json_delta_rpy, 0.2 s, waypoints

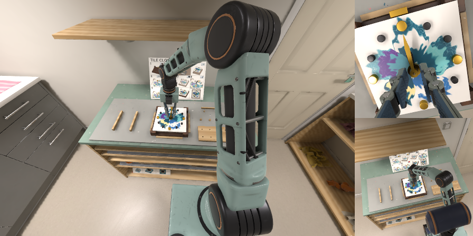R 490 212 950, 1 1 -100, 2 -100 -1, 24. Base. Camera -3 140 1491, 65 4 -76, 6 -100 0

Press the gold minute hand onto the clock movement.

{"arm": {"position": {"x": -1.0, "y": -0.1, "z": 0.5}, "rotation": {"roll": 0.0, "pitch": 0.1, "yaw": 0.0}, "grip": 0.20}, "base": {"forward": -0.5, "left": 0.1, "turn_left": 0.0}}
